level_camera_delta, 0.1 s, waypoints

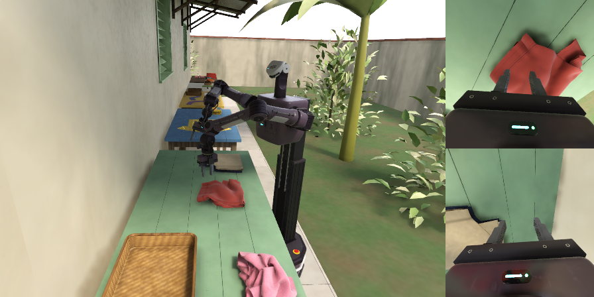R -159 600 1751, -35 94 -2, -93 -35 -6, 60. L -68 704 1461, 1 100 0, 84 0 54, 42. Base. Camera 1625, 1 35 94, 100 -3 0

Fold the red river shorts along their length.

R487498512500500502500 L495511518500526500500 B500500500
